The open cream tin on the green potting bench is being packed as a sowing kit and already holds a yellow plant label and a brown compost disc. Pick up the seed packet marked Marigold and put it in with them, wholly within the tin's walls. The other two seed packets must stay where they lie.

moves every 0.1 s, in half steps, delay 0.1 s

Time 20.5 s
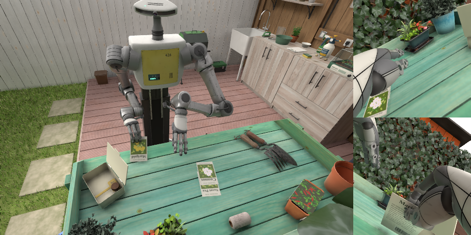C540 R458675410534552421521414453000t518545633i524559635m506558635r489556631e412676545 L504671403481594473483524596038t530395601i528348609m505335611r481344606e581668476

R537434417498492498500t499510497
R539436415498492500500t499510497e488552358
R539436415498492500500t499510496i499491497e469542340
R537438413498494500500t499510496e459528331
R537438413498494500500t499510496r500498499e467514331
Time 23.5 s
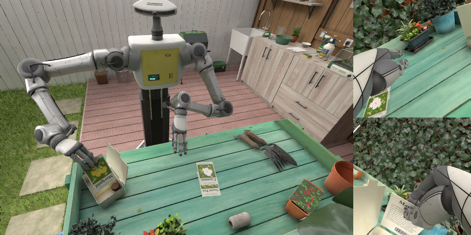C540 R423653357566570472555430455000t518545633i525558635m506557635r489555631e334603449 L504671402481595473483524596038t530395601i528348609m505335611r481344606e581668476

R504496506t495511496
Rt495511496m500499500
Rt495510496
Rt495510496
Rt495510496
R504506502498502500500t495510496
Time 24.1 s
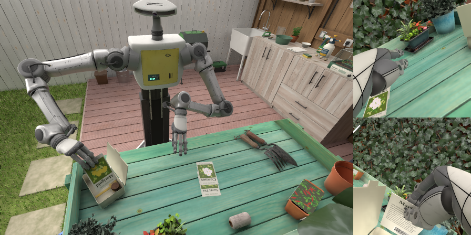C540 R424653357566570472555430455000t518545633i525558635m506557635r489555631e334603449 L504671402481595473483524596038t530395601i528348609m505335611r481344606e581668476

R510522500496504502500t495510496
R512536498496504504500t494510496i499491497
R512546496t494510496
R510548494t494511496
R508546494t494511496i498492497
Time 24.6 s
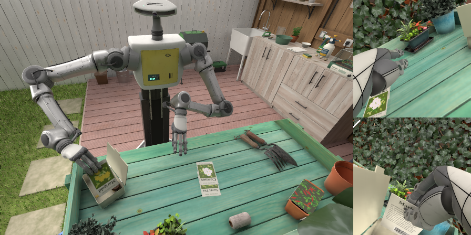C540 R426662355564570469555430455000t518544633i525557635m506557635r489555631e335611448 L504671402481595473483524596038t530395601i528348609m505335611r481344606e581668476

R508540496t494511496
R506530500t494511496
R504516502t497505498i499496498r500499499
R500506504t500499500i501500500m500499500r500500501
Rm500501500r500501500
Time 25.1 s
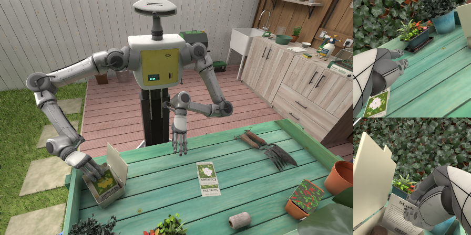C540 R427671354564570469555430455000t518544633i525558635m506557635r489555631e337619446 L504671402481595473483524596038t530395601i528348609m505335611r481344606e581668476

Ri500501500r500501500
Rt500499500m500502500r500501499
Ri499501500m500502500r500502500
Rt499495500i500505500m500505500r500505500
Rt499494500i500506500m500506500r500509500
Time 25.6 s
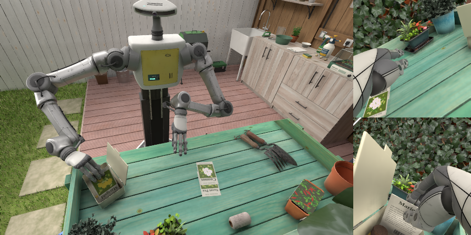C540 R427671354564571469555430455002t517541633i525560635m506560635r489557631e337619447 L504671402481595473483524596038t530395601i528348609m505335611r481344606e581668476

R498496506t499496501r500507500
R496496510
R492496514
R486494518t500499500
R480492524
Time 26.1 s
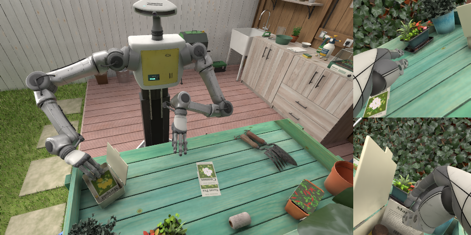C540 R425671356564571469555430455012t516536634i525565635m506565635r488565631e336618448 L504671402481595473483524596038t530395601i528348609m505335611r481344606e581668476

R478488528
R475484532
R473476532498500500500t500499500i500502500m500502500r500502500
R471458535496500498500t499495500i500505500m500506500r500506500
R467440539492500492500t499492500i500508500m500509500r500509500
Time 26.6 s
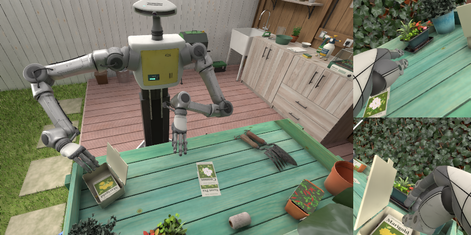C540 R418666363564570468555430456015t516535634i525567635m506566635r488567631e332611454 L504671402481595473483524596038t530395601i528348609m505335611r481344606e581668476

R465428545490500490500t498490500i500510500m500510500r500510500
R463424547490500490500t498490500i500510500m500509500r500510500
R469432539492500490500
R477448530492500492500
R488470516t500499500
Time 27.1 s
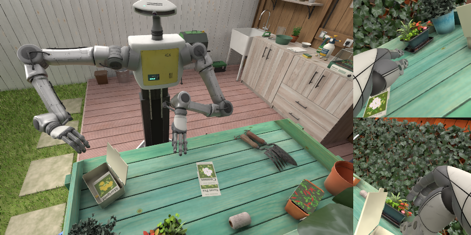C540 R409648373569562462549422461042t514522634i525580635m506579635r488581631e329591464 L504671402481594473483524596038t530395601i528348609m505335611r481344606e581668476

R496488508498498498500
hold
hold
hold
hold
hold
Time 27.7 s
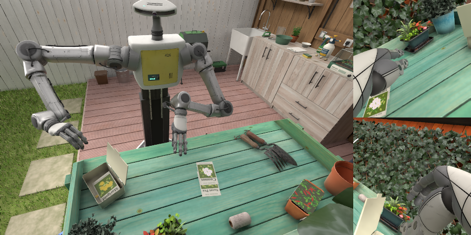C540 R408646374570561462548421463043t514521634i525580635m506580635r488581631e329587465 L504671402481595473483524596038t530395601i528348609m505335611r481344606e581668476

hold
R500496504
hold
hold
hold
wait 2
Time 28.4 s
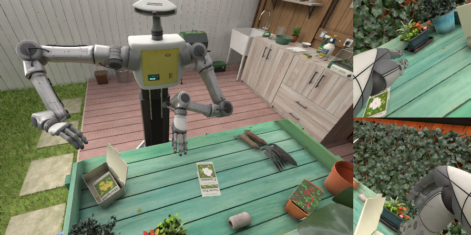C540 R407646374570561462548421463043t514521634i525580635m506580635r488581631e329587465 L504671402481595473483524596038t530395601i528348609m505335611r481344606e581668476

hold
hold
hold
hold
hold
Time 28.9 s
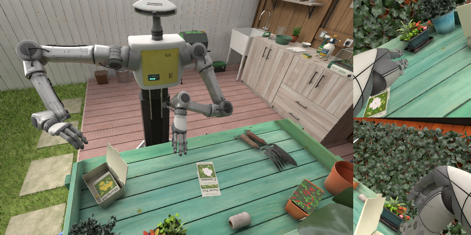C540 R407646374570561462548421463043t514521634i525580635m506580635r488581631e329587465 L504671402481595473483524596038t530395601i528348609m505335611r481344606e581668476

done
